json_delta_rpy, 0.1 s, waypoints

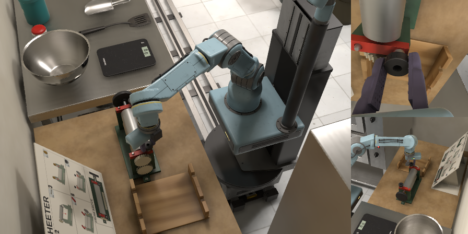R 544 302 154, 0 0 -100, -91 -41 0, 28. Camera 659 1011 1197, -17 -59 -79, -95 30 -2

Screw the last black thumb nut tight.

{"arm": {"position": {"x": -1.3, "y": 5.9, "z": 0.0}, "rotation": {"roll": 0.0, "pitch": 0.0, "yaw": -26.5}, "grip": 0.27}}
